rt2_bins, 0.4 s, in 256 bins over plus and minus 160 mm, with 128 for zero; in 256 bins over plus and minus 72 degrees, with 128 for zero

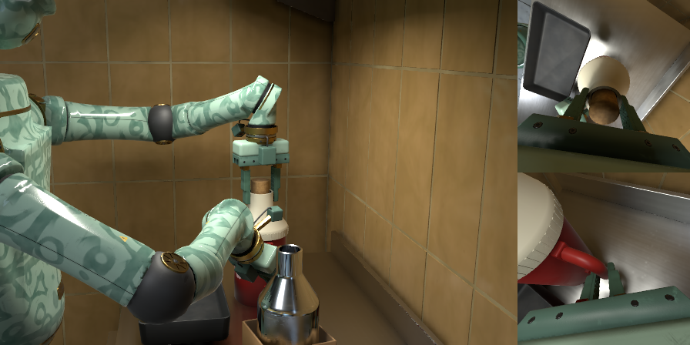R 556 41 78, 53 42 -74, 62 -79 -1, 15. L 545 138 230, 0 1 -100, 98 17 0, 53. Base. Camera 303 -997 534, 20 96 -21, 98 -20 1

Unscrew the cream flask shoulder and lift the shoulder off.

0 128 128 128 128 128 128 255 128 128 131 128 128 209 156 128 128 128
